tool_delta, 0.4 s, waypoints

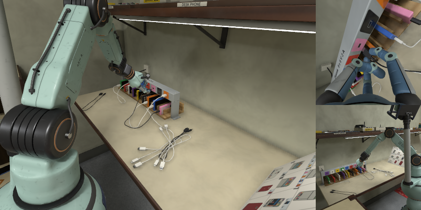R -60 405 973, 54 72 44, -59 69 -41, 22, tips 0 29 103, 14 3 147, -14 3 147. Base. Camera 536, 0 46 89, 100 -1 0

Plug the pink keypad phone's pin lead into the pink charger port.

R502493499499501500485t500501500i485499494m515498493
